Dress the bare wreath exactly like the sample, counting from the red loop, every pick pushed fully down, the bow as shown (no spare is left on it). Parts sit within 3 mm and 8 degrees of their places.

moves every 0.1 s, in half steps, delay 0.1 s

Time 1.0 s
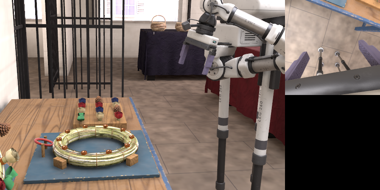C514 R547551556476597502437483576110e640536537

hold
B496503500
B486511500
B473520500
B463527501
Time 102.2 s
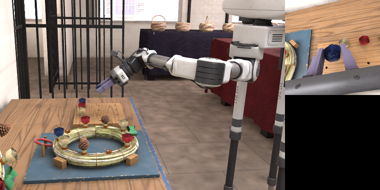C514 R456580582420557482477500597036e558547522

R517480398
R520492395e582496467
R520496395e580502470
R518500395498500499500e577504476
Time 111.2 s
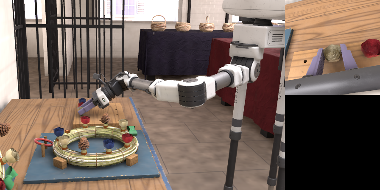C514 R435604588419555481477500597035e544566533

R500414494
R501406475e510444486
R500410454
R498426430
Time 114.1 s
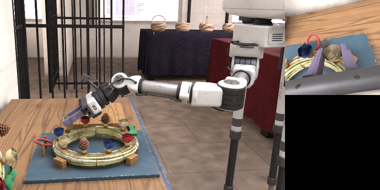C514 R436596522419555481477500597035e572565515

R502524501
R502514501
hold
hold
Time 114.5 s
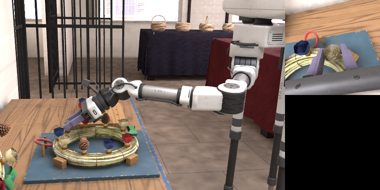C514 R436598522418554481477500597035e573567515

R500508500501500498518
hold
hold
hold
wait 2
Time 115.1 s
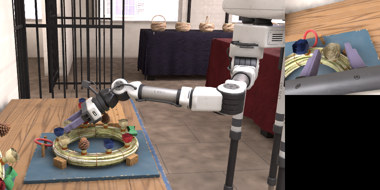C514 R436599522419555481477500597053e573567515

R502488501
R502472501
R511448493
R525426480e525454487
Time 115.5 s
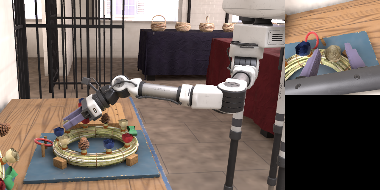C514 R437595522419555481477500597053e573566515

R543428461500500500509e546452481
R560448441e563466478
R570470423500500500528e576482477
R573480418
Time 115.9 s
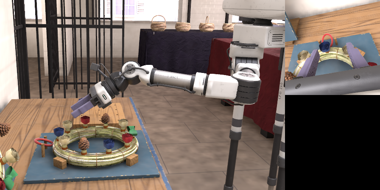C514 R447582512419555481477500597067e582558511

R573486418500502500525
R574490416
R575490414500500500500
R574490416
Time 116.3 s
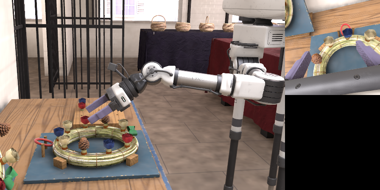C514 R466579492419555482478500598100e603556508

R573490418
R571492419
R562492429
R545494449
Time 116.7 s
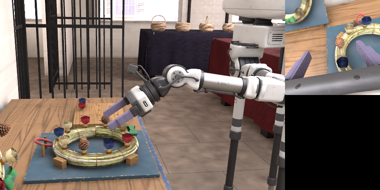C514 R481577475418555482478500598100e615558508

R526498470
R510500488
hold
hold
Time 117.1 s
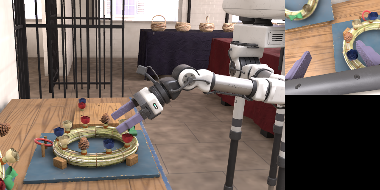C514 R484576472418555482478500598100e617559508

hold
R500500500
hold
hold
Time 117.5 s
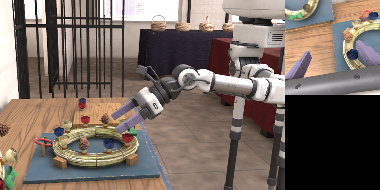C514 R484576471419555482478500598100e617559508

hold
hold
hold
hold
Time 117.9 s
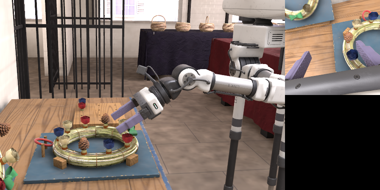C514 R484576471419555482478500598100e617559508

done
